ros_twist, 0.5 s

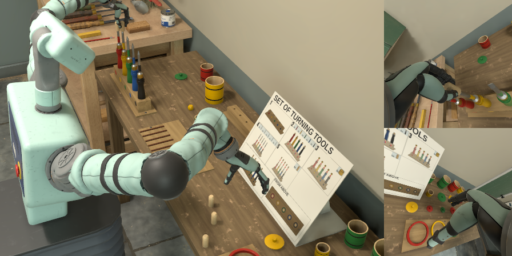R 463 -322 265, 0 0 -100, 78 -63 0, 81, tips 13 -10 103, 18 89 104, 3 90 105. L 458 718 290, 0 0 -100, -89 -46 0, 11, tips 13 -28 105, 20 -50 106, 5 -51 105. Base. Camera -58 -1162 1146, 33 74 -58, 91 -40 0

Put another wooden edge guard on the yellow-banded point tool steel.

right_twist: {linear: {x: 0.000, y: 0.000, z: 0.000}, angular: {x: 0.00, y: 0.00, z: 0.00}}
right_gripper: {position: 0.081}
right_thumb: {thumb_x: 0.000, thumb_y: 0.000, thumb_z: 0.000}
right_index: {index_x: 0.000, index_y: 0.000, index_z: 0.000}
right_middle: {middle_x: 0.000, middle_y: 0.000, middle_z: 0.000}
left_twist: {linear: {x: 0.000, y: 0.001, z: -0.016}, angular: {x: 0.00, y: 0.00, z: 0.00}}
left_gripper: {position: 0.000}
left_thumb: {thumb_x: 0.000, thumb_y: 0.000, thumb_z: 0.000}
left_index: {index_x: 0.000, index_y: 0.000, index_z: 0.000}
left_middle: {middle_x: 0.000, middle_y: 0.000, middle_z: 0.000}
cmd_vel: {linear: {x: 0.000, y: 0.000}, angular: {z: 0.000}}
